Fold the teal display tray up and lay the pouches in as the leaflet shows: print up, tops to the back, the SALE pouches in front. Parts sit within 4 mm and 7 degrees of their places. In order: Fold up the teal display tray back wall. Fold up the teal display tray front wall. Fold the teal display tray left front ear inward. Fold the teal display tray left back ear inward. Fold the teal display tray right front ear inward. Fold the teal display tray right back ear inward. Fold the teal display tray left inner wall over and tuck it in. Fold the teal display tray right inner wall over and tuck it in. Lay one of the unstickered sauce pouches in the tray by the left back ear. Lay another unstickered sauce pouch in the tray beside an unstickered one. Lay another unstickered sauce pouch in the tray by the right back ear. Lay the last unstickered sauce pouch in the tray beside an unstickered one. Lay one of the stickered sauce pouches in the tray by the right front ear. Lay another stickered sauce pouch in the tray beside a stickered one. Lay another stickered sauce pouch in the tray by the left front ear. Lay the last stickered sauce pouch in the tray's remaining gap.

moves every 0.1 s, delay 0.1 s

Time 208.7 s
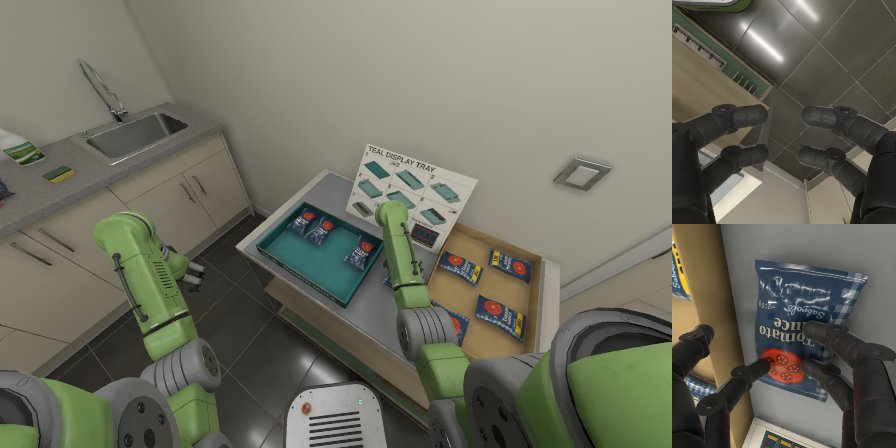C549 R557676345533592478424540552074t518434647i518524647m482523647r482480647e543624283 L390654323500600500400500491024t519520631i518480631m482480631r482519630e430620264

Rr500508498
hold
Rr500508498
Rr500508497
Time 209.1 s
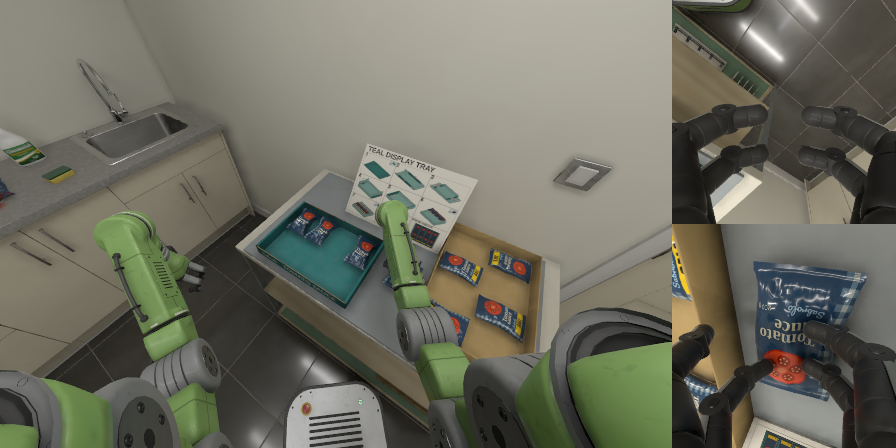C549 R557676345533592478424540552075t518434647i518524647m482524647r482482647e543624283 L390654323500600500400500491024t519520631i518480631m482480631r482519630e430620264

hold
Rr500508497
Rr500508497
hold
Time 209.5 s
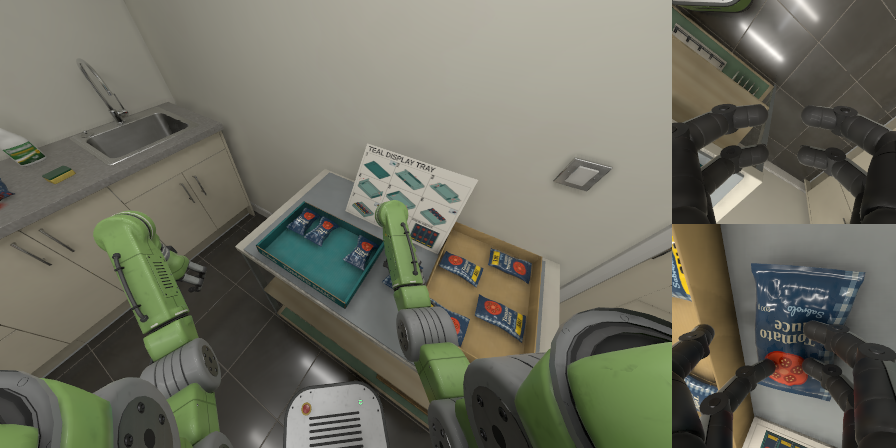C549 R557676346533592478424540552075t518434647i518524647m482524647r482484646e543624283 L390654323500600500400500491024t519520631i518480631m482480631r482519630e430620264

Rr500508497
hold
Rr500508497
hold
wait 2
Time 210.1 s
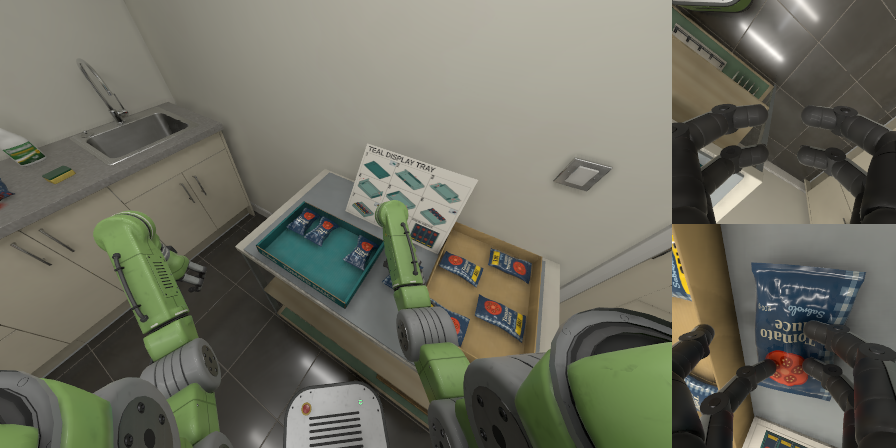C549 R557676346533592478424540552075t518434647i518525648m482525647r482485646e543624283 L390654323500600500400500491024t519520631i518480631m482480631r482519630e430620264

hold
hold
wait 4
Rt500502500r500515493
hold
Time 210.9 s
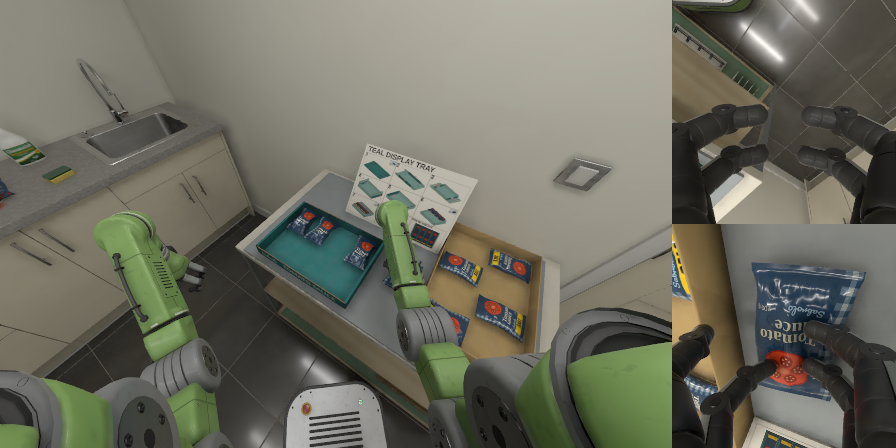C549 R557676346533592478424540552075t518434647i518525648m482525647r482485646e543624283 L390654323500600500400500491024t519520631i518480631m482480631r482519630e430620264

R501502499r500515493
Rr500515493
Rr500515493
Rr500515492
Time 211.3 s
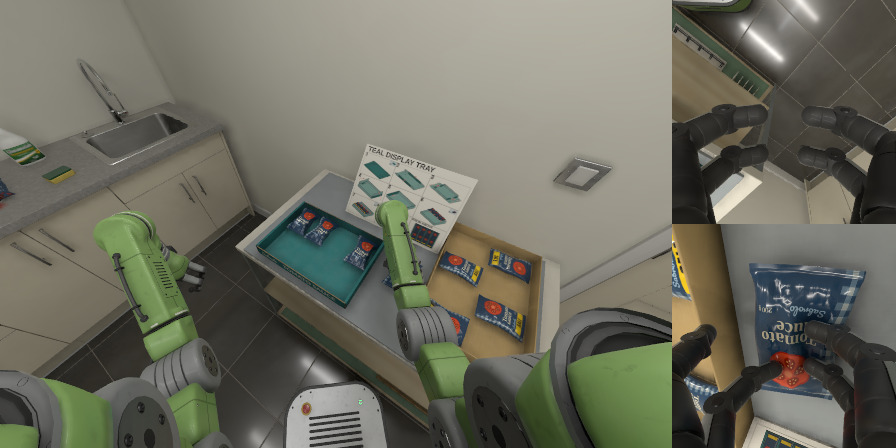C549 R557676346533592478424540552074t518436647i518525648m482525647r482491644e543624283 L390654323500600500400500491024t519520631i518480631m482480631r482519630e430620264

Rr500515492
hold
Rr500514492
Rr500514492
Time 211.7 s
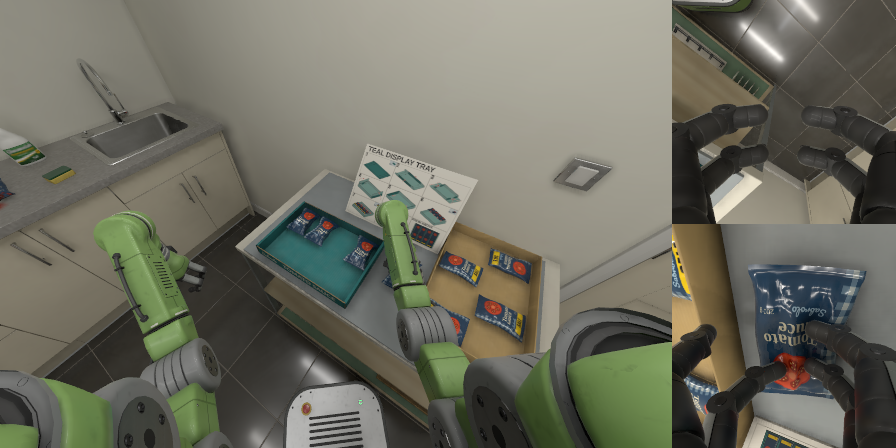C549 R557676346533592478424540552074t518436647i518526648m482526648r482494642e543624283 L390654323500600500400500491024t519520631i518480631m482480631r482519630e430620264

Rr500514492
Rr500514492
Rr500514492
Rr500514491
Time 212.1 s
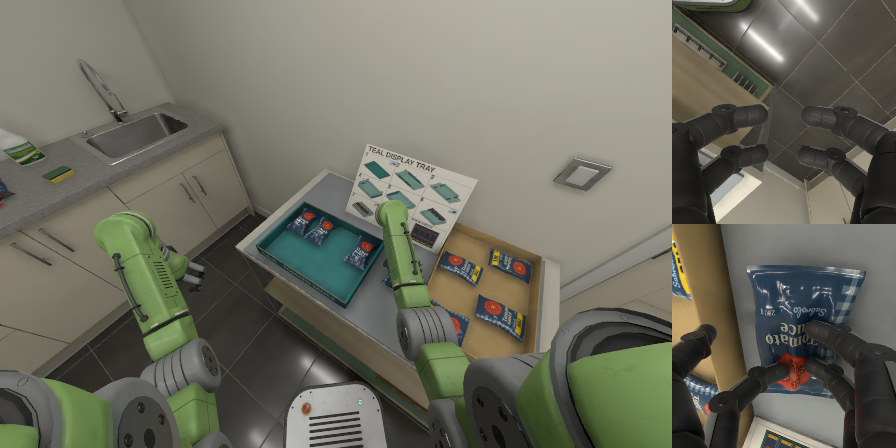C549 R557676346533592478424540552075t518436647i518526648m482526648r482497641e543624283 L390654324500600500400500491024t519520631i518480631m482480631r482519630e430620264

Rr500514491
Rr500514491
Rr500514491
hold
